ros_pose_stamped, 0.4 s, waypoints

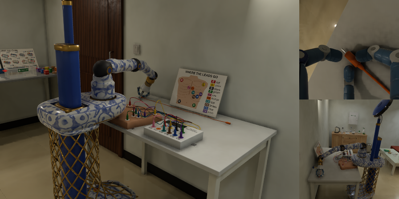R 679 310 11, 0 57 -82, 0 -82 -57, 24, tips 0 -21 132, 17 10 132, -17 9 132. Base. Camera -848 -1245 614, 70 66 -28, 69 -72 3
pose: {position: {x: 0.6789, y: 0.3099, z: 0.0111}, orientation: {x: -0.954, y: 0.001, z: -0.002, w: 0.301}}
gripper: {position: 0.0240}
thumb: {thumb_x: 0.0000, thumb_y: -0.0205, thumb_z: 0.1321}
index: {index_x: 0.0173, index_y: 0.0102, index_z: 0.1324}
middle: {middle_x: -0.0170, middle_y: 0.0095, middle_z: 0.1322}
base: {forward: 0.0000, left: 0.0000, turn_left: 0.000}

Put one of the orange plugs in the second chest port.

pose: {position: {x: 0.6787, y: 0.3099, z: 0.0069}, orientation: {x: -0.953, y: 0.001, z: -0.003, w: 0.302}}
gripper: {position: 0.0212}
thumb: {thumb_x: 0.0000, thumb_y: -0.0175, thumb_z: 0.1331}
index: {index_x: 0.0153, index_y: 0.0086, index_z: 0.1331}
middle: {middle_x: -0.0149, middle_y: 0.0091, middle_z: 0.1331}
